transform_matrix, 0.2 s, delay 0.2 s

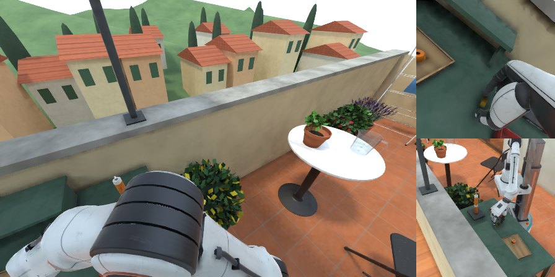R 309 581 786, -3 4 -100, 91 41 -1, 22, tips 21 36 176, 22 97 178, 9 62 105, -14 57 94, -30 56 84. Base. Camera 24 142 1486, 77 -16 -62, -20 -98 0
matrix: -0.407 0.913 -0.026 0.309 0.912 0.408 0.038 0.581 0.045 -0.009 -0.999 0.786; gripper: 0.022; thumb: 0.021 0.036 0.176; index: 0.022 0.097 0.178; middle: 0.009 0.062 0.105; ring: -0.014 0.057 0.094; little: -0.030 0.056 0.084
base: 0.000 0.000 0.000

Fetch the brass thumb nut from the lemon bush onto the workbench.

matrix: -0.392 0.919 -0.026 0.312 0.919 0.393 0.037 0.582 0.044 -0.009 -0.999 0.786; gripper: 0.000; thumb: 0.021 0.045 0.176; index: 0.022 0.087 0.178; middle: 0.009 0.062 0.104; ring: -0.014 0.057 0.093; little: -0.030 0.055 0.084
